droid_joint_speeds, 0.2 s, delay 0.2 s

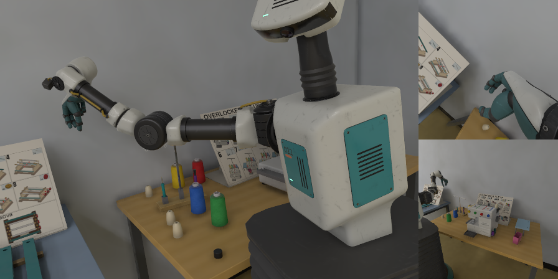R joints 92 34 45 -18 -91 23, 565 -656 1105, 1 -12 -99, 45 -89 12, 40, tips 15 19 124, 24 74 125, 6 75 126, -10 40 66, -22 39 60. Torso joints 222. Base. Camera 435 508 1277, -28 -93 -25, -94 31 -10

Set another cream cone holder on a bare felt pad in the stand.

[-0.15, 0.09, -0.01, -0.06, 0.02, 0.32, 0.58, 0.000, 0.000, 0.000, 0.000, 0.000, 0.000, 0.000, 0.000, 0.000, 0.000, 0.000, 0.000, 0.000, 0.000, 0.000, 0.000, 0.000, 0.000, 0.00]
